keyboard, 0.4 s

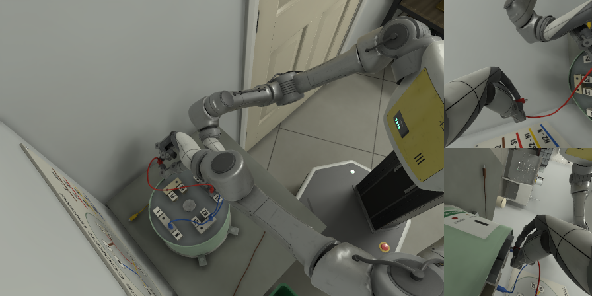R -49 894 308, -39 36 -85, 90 -3 -43, 0, tips 18 41 122, 21 61 124, 7 49 67, -11 47 59. L -167 714 316, -80 59 -12, 15 0 -99, 0, tips 18 -38 122, 19 -61 124, 7 -48 72, -11 -46 64. Base. Camera 1820, -2 90 45, 100 2 0

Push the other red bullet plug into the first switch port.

R> index 0 -2 -2 L> x1
